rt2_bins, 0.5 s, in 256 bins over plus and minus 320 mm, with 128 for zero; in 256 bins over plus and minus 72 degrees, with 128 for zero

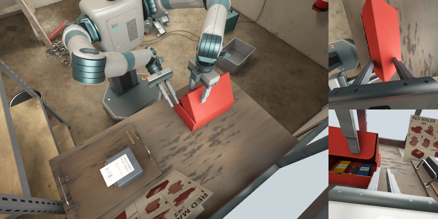R 617 -68 99, 88 -11 -46, -13 -99 -1, 22. L 679 13 169, 1 0 -100, 99 -12 1, 71. Base. Camera 940 -400 811, -39 33 -86, 64 77 0

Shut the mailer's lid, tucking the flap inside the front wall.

0 128 128 128 128 128 128 211 119 129 114 127 118 128 117 128 128 128
